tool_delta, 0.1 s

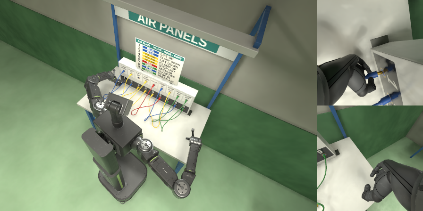R 352 1161 536, -42 78 46, 90 42 10, 14, tips 14 21 91, 14 58 91, 6 37 63, -8 34 56, -17 33 50. L -233 1347 1224, 93 36 7, 36 -91 -19, 3, tips 12 -27 91, 15 -48 93, 6 -37 53, -8 -37 46, -19 -35 43. Base. Camera 2212, 8 81 58, 99 -10 0

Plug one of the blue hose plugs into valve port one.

R501501501500500500501t500499500i500501500m500500500r500500500l500500499 L499500499500500500497t505476485i505522483m500500500r500500500l500500500 B500500500
